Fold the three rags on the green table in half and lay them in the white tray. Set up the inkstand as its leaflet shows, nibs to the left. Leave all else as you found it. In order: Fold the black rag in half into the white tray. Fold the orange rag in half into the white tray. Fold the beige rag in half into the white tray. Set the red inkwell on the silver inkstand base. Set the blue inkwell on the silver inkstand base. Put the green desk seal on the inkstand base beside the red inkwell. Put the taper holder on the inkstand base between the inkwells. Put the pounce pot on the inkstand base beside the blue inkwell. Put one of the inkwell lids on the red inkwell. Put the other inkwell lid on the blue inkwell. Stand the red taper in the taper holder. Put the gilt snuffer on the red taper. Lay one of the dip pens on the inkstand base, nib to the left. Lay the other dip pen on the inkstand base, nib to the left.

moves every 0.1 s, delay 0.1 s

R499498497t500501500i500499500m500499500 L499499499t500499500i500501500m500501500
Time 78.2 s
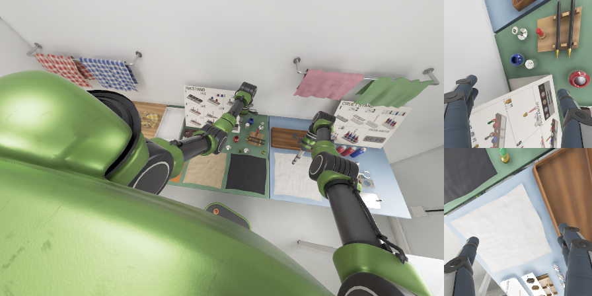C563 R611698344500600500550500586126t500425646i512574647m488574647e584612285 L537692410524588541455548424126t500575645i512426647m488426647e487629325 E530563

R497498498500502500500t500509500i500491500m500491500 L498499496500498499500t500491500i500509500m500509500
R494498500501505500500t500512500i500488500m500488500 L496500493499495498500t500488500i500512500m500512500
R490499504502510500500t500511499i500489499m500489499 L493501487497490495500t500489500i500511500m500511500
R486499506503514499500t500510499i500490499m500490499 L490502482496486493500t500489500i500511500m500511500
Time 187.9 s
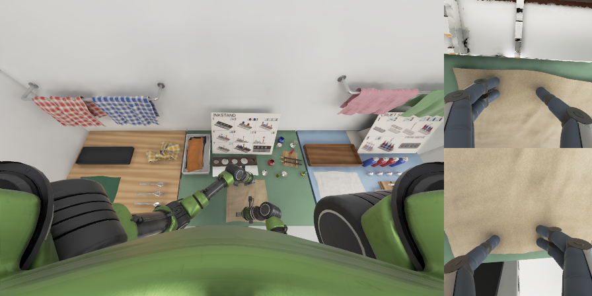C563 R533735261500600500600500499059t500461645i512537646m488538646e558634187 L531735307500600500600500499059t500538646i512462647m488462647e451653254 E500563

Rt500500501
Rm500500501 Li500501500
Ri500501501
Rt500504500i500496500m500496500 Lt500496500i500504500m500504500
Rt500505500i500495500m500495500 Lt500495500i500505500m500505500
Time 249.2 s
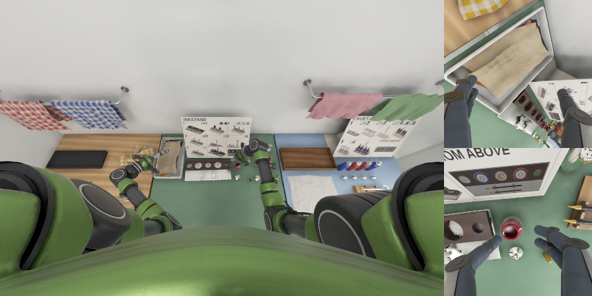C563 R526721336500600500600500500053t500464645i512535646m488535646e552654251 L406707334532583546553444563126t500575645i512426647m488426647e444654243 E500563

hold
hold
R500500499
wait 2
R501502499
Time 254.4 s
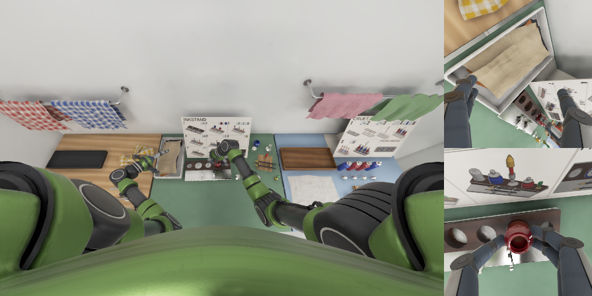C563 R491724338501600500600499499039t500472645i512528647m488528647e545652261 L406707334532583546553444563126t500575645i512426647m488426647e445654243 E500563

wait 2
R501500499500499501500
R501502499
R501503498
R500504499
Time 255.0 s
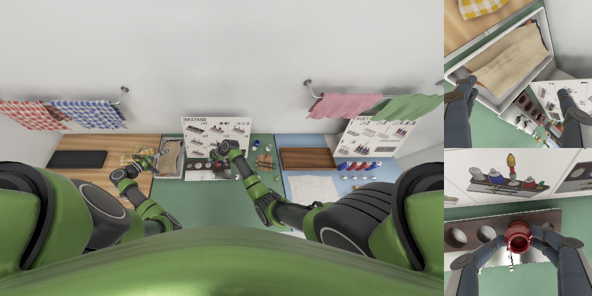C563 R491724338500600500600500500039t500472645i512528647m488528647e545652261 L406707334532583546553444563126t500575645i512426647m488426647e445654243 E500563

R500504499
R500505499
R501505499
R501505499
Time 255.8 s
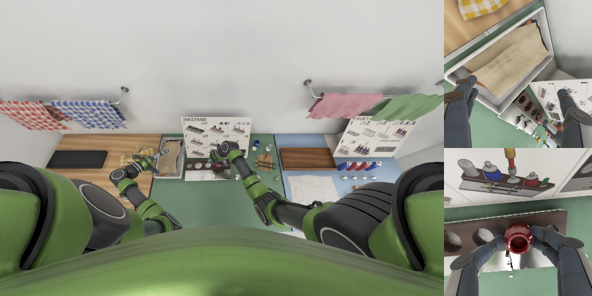C563 R491728338500600500600500500039t500472645i512528647m488528647e544652262 L406707334532583546553444563126t500575645i512426647m488426647e445654243 E500563

hold
Rt500504499i500495499m500496499
R501500499t500501500i500498500m500499500
Rt500499500i500501500m500501500
Rt500498500i500502500m500502500
Rt500497500i500504500m500504500
Rt500496500i500505500m500505500
Rt500493500i500507500m500507500
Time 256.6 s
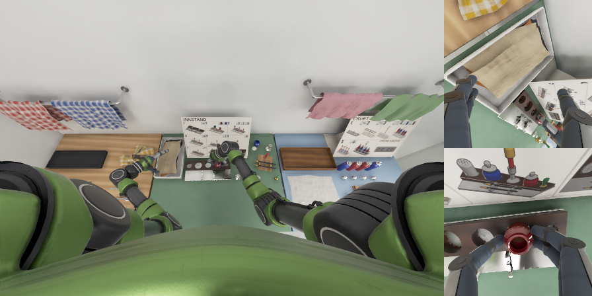C563 R491728338500600500600500500045t500469645i512531647m488531647e544652262 L406707334532583546553444563126t500575645i512426647m488426647e444654243 E500563

hold
hold
hold
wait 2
R500495499
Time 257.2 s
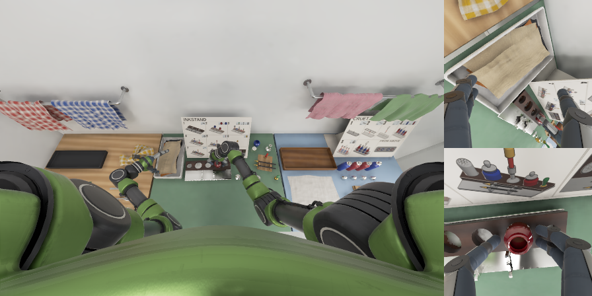C563 R491728338500600500600500500057t500462645i512536647m488536647e544652262 L406707334532583546553444563126t500575645i512426647m488426647e445654243 E500563

R500489499
R501482499
R502477499
R509476500
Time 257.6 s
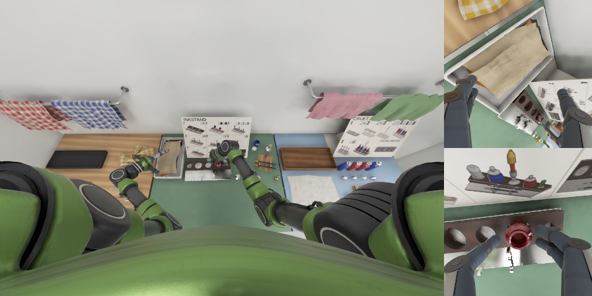C563 R491724338500600500600500500057t500462645i512537647m488536647e545652261 L406707334532583546553444563126t500575645i512426647m488426647e445654243 E500563

R519478501
R534483502
R545487504
R553489504
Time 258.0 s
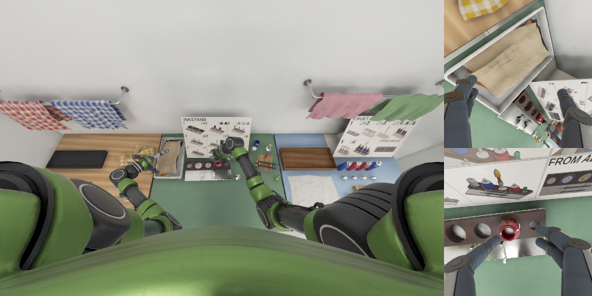C563 R498717339500600500600500500057t500462645i512537647m488536647e547653259 L406707334532583546553444563126t500575645i512426647m488426647e445654243 E500563

R556490505
R556490505
R556491505
R556491504
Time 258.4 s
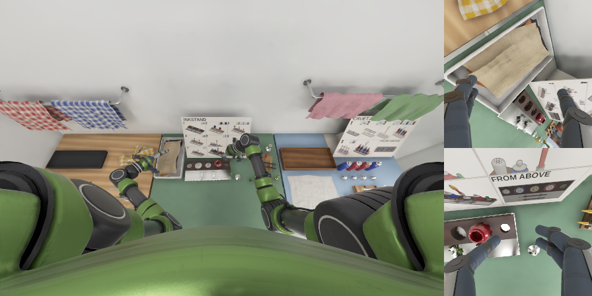C563 R516714341499600500600501500057t500462645i512537647m488536647e550653256 L406707334532583546553444563126t500575645i512426647m488426647e444654243 E500563

R555491505
R553492507
R551495510
R549497513
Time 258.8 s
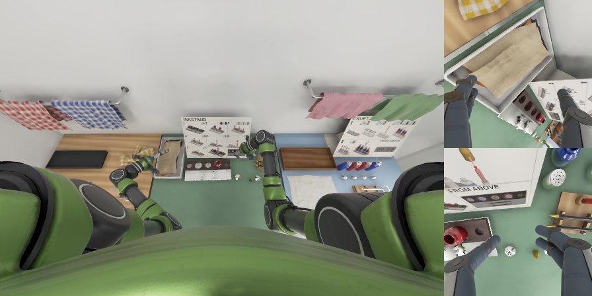C563 R535711343499600500600501500057t500462645i512537647m488536647e553653256 L406707334532583546553444563126t500575645i512426647m488426647e444654244 E500563

R548499515
R547499517
R545499518
R540500520
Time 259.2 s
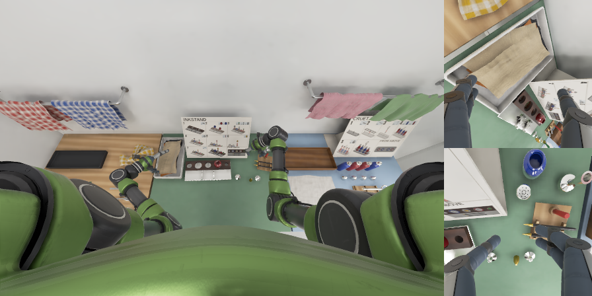C563 R551711348499600500600501500057t500462645i512537647m488536647e555652262 L406707334532583546553444563126t500575645i512426647m488426647e444654243 E500563

R533501524
R522503530
R511504536
R504504540
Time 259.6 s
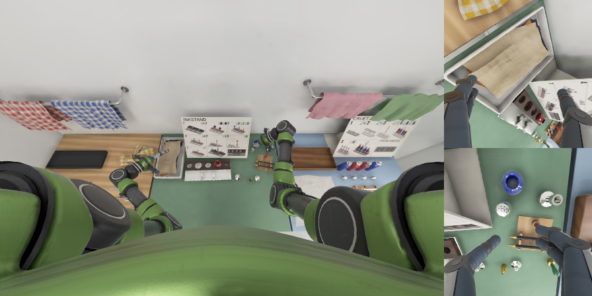C563 R562712357500600500600500500057t500462645i512537647m488536647e559650272 L406707334532583546553444563126t500575645i512426647m488426647e444654243 E500563

R501505540
R500507535
R499510529501501500500
R498512524
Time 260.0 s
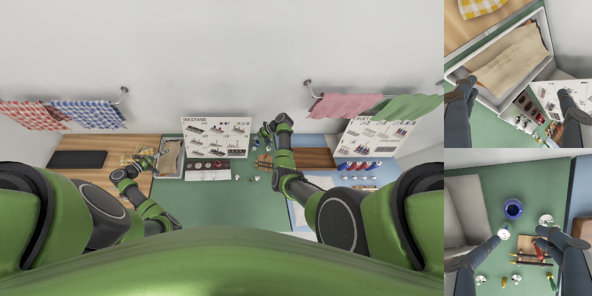C563 R563714370500600499600500500057t500462645i512537647m488536647e562644286 L406707334532583546553444563126t500575645i512426647m488426647e444654243 E500563

R498513522
R498511519
R498509515
hold
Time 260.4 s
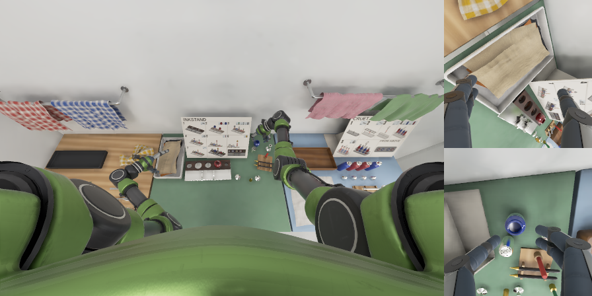C563 R562719378500600500600500499057t500462645i512537647m488536647e563638296 L406707334532583546553444563126t500575645i512426647m488426647e444654243 E500563

hold
hold
R500499499
hold
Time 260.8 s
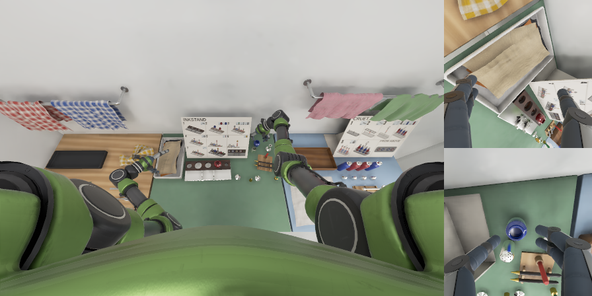C563 R562720379500600500600500499057t500462645i512537647m488536647e564636299 L406707334532583546553444563126t500575645i512426647m488426647e444654243 E500563

hold
R499501498
R499503497
R497506496500499500500
R497508496
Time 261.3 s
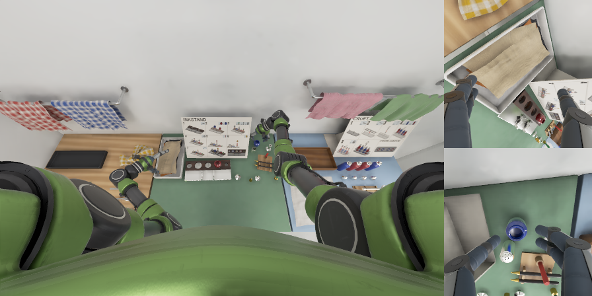C563 R561720379500600500600500499057t500462645i512537647m488536647e563636299 L406707334532583546553444563126t500575645i512426647m488426647e444654243 E500563

R497510496
R498511497
R499512498
R500512499
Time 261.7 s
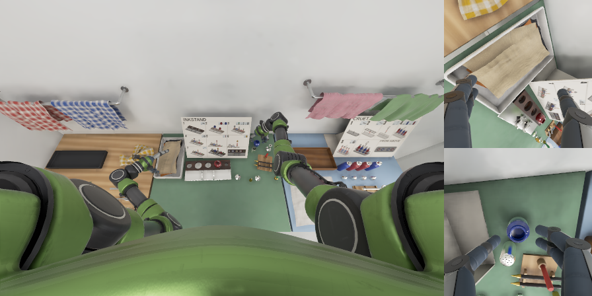C563 R560724378500600500600500500057t500462645i512537647m488536647e563635299 L406707334532583546553444563126t500575645i512426647m488426647e444654243 E500563

R500512499
R500512499
R500511499
R500508499
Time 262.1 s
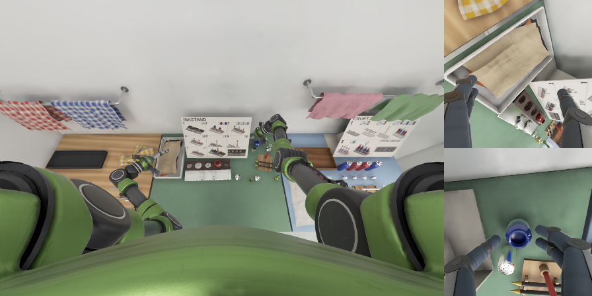C563 R560728378500600500600500500057t500462645i512537647m488536647e564633302 L406707334532583546553444563126t500575645i512426647m488426647e444654243 E500563

hold
hold
hold
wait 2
Rt500505500i500495500m500495500
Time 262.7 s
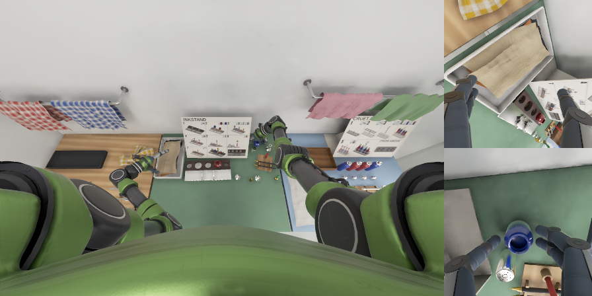C563 R560730378500600500600500500057t500462645i512537647m488536647e564631305 L406707334532583546553444563126t500575645i512426647m488426647e444654243 E500563

hold
Rt500505500i500495500m500495500
Rt500505500i500495500m500495500
Rt500505500i500495500m500495500
